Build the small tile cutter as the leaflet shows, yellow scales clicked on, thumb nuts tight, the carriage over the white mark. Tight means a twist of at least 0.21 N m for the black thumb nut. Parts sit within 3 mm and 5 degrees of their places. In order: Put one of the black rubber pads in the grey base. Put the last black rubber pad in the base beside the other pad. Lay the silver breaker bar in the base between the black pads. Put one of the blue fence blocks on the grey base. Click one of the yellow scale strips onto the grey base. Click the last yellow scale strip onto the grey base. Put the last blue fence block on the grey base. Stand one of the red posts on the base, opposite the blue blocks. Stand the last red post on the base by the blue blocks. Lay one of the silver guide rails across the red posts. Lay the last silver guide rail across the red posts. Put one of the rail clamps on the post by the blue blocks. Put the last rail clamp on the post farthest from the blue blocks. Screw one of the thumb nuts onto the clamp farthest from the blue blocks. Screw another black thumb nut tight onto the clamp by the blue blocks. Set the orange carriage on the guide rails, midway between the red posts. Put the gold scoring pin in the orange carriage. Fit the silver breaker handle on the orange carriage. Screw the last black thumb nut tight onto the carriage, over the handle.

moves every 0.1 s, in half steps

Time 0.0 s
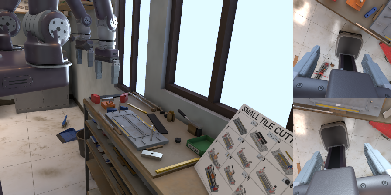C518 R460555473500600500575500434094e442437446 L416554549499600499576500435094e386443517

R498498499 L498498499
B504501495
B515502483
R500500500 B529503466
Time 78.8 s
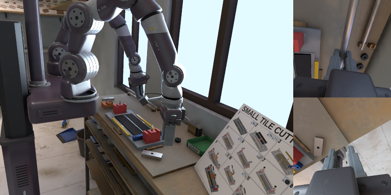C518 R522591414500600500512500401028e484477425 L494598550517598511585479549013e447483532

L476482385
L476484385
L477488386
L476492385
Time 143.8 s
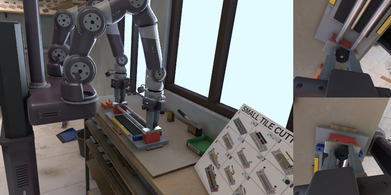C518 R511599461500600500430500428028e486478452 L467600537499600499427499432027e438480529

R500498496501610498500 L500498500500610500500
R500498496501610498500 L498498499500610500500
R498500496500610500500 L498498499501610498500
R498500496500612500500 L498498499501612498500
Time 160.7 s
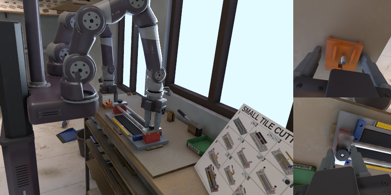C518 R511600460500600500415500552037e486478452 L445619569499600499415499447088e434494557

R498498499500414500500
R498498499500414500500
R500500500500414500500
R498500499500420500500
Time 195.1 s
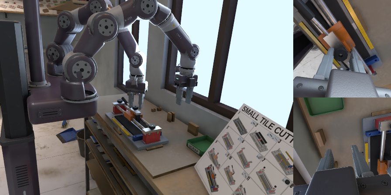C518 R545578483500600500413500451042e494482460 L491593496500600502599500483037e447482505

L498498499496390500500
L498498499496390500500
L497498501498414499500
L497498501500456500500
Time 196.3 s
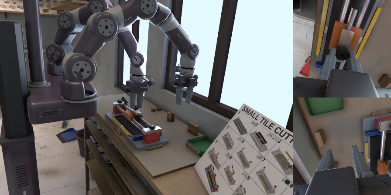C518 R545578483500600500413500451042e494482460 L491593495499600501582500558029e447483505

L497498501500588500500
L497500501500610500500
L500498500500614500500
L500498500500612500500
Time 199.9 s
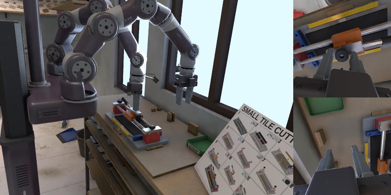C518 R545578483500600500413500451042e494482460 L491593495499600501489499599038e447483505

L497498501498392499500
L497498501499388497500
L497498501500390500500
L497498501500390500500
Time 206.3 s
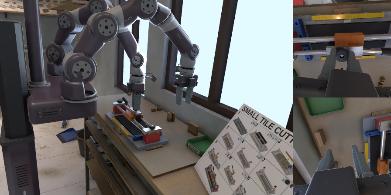C518 R545578483500600500413500451042e494482460 L491593495499600500481500598027e447483505

L497498501500566500500
L497498501500526500500
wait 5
L496498502
hold
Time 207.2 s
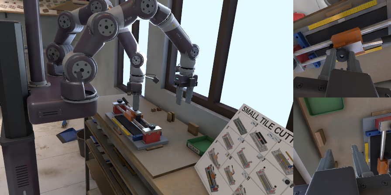C518 R545578483500600500413500451042e494482460 L491593495499600500501500600027e447483505

hold
hold
L497498501500500500510
hold
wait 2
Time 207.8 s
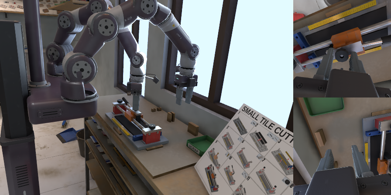C518 R545578483500600500413500451042e494482460 L491593496499600500501500600037e447483506

L497498501501476498500
L497498501501432498500
L497498501500402500500
L497498501498390499500
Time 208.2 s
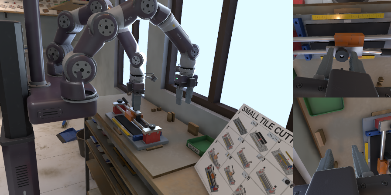C518 R545578483500600500413500451042e494482460 L491593496499600501461499592037e447483505

L497498501498390499500
L497500501500388500500
L497500501500388500500
L497498501500390500500
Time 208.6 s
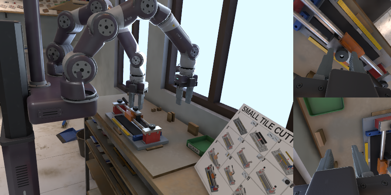C518 R545578483500600500413500451042e494482460 L491593496500600500406499535037e447483506

L497498501500390500500
L497498501500390500500
L496498500500388500500
L497498501500388500500
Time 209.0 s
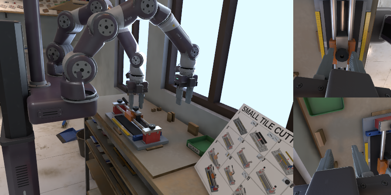C518 R545578483500600500413500451042e494482460 L491593496499600501410500456037e447483505

L497498501500390500500
L497498501498390499500
L498498499498388499500
L497500501500388500500
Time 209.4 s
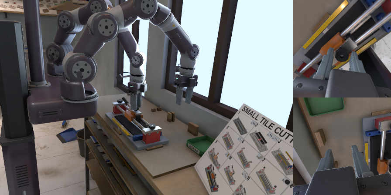C518 R545578483500600500413500451042e494482460 L491593496500600500469500405037e447483506

L497500501500390500500
L497498501500390500500
L497498501498390499500
L497498501498388499500
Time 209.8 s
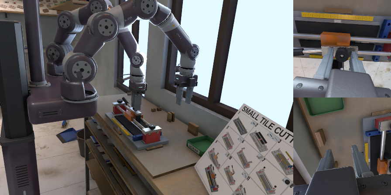C518 R545578483500600500413500451042e494482460 L491593496499600500547501412037e447483505

L497498501500388500500
L497498501500390500500
L498498499500390500500
L497498501501390498500
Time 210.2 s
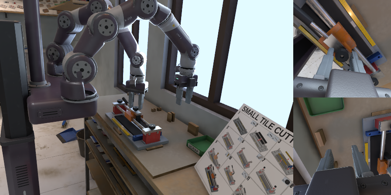C518 R545578483500600500413500451042e494482460 L491593496499600500596501474037e447483505

L497498501501390498500
L497498501498388499500
L497498501498388499500
L497500501500390500500
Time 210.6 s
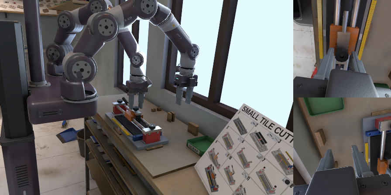C518 R545578483500600500413500451042e494482460 L491593496499600500586501552037e447483506

L497500501500414500500
L498498499501456498500
L497498501501488498500
hold
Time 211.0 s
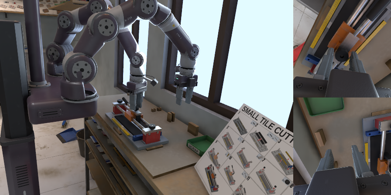C518 R545578483500600500413500451042e494482460 L491593495499600501559500581037e447483505

L497498501
L497498501500500500463
hold
hold
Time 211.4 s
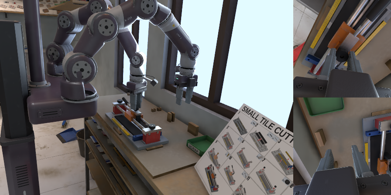C518 R545578483500600500413500451042e494482460 L491593496499600501559500581028e447483505

hold
L497498501500526500500
L497498501500568500500
L497498501500600500500
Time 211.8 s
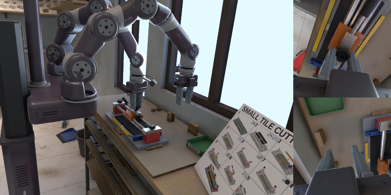C518 R545578483500600500413500451042e494482460 L491593496499600501575500566028e447483505

L497498501500610500500
L497498501500610500500
L497498501500610500500
L497498501500612500500
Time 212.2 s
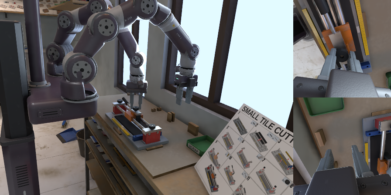C518 R545578483500600500413500451042e494482460 L491593496500600500600500492028e447483506

L497498501500612500500
L497498501502610501500
L497498501502610501500
L497498501500612500500
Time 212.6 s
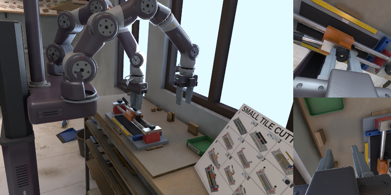C518 R545578483500600500413500451042e494482460 L491593496499600501563501422028e447483505

L497498501500612500500
L497498501500612500500
L497498501502612501500
L497498501500610500500
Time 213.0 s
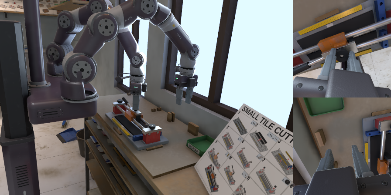C518 R545578483500600500413500451042e494482460 L491593496499600500487500401027e447483506

L497498501500610500500
L497498501502612501500
L497498501501612498500
L497498501501610498500
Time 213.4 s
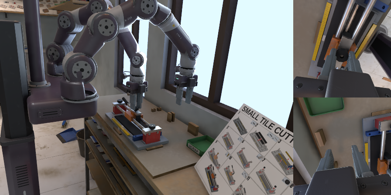C518 R546578483500600500413500451042e494482460 L491593495499600500419499441027e447483506

L497498501500612500500
L497498501500612500500
L497498501500612500500
L497498501501610498500
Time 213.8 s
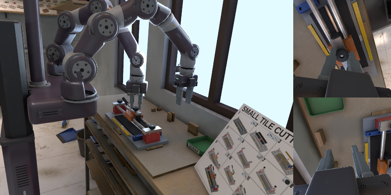C518 R545578483500600500413500451042e494482460 L491593495499600500402499518027e447483506

L497498501501610498500
L497498501500612500500
L497498501500612500500
L497498501500612500500
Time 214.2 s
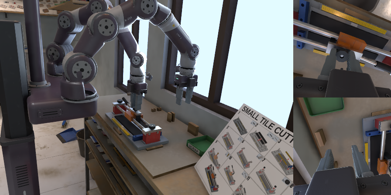C518 R545578483500600500413500451042e494482460 L491593495499600500445499584027e447483505

L497498501501610498500
L497498501501586498500
L497498501500544500500
hold
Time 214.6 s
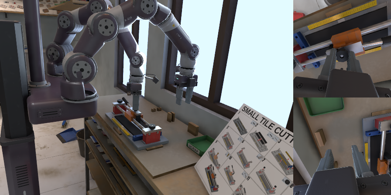C518 R545578483500600500413500451042e494482460 L491593495499600500501500600027e447483505

L497498501500502500500
hold
hold
L497498501500500500510
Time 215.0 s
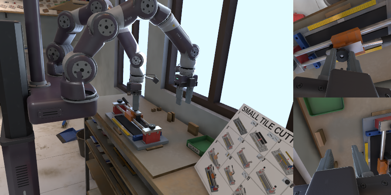C518 R545578483500600500413500451042e494482460 L491593496499600500502500600027e447483505

hold
hold
hold
L497498501500476500500
L497498501500436500500
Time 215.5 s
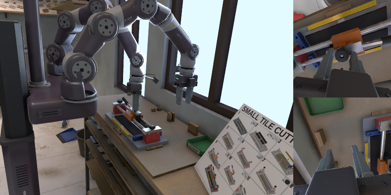C518 R545578483500600500413500451042e494482460 L491593496499600500496500600037e447483505

L497500501501406498500
L497500501501394498500
L497498501500394500500
L497498501498394499500
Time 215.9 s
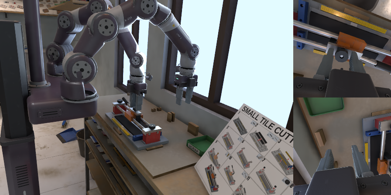C518 R545578483500600500413500451042e494482460 L491593496499600501431499572037e447483505

L497498501500394500500
L497498501500394500500
L498498499500394500500
L497498501500394500500
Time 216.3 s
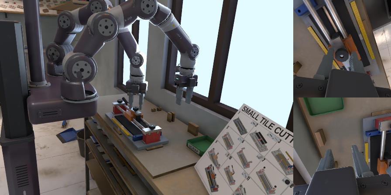C518 R545578483500600500413500451042e494482460 L491593496499600500400499504037e447483505

L497498501500394500500
L497498501500394500500
L497500501500394500500
L497500501500394500500
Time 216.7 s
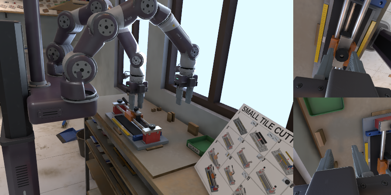C518 R545578483500600500413500451042e494482460 L491593496499600501426500433037e447483505

L497498501498394499500
L497498501498394499500
L497498501500394500500
L497498501500394500500
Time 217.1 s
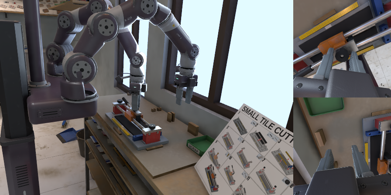C518 R545578483500600500413500451042e494482460 L491593496499600500494500400037e447483506

L498498499500394500500
L497498501500394500500
L497498501500394500500
L497498501500394500500
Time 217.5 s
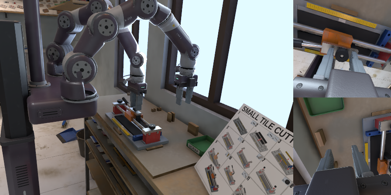C518 R545578483500600500413500451042e494482460 L491593496499600500565501424037e447483505

L498498499500394500500
L498498499501394498500
L497498501499394497500
L497500501498394499500
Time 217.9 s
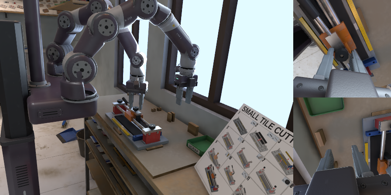C518 R545578483500600500413500451042e494482460 L491593495499600500600501491037e447483505

L497500501500416500500
L497498501500458500500
hold
hold
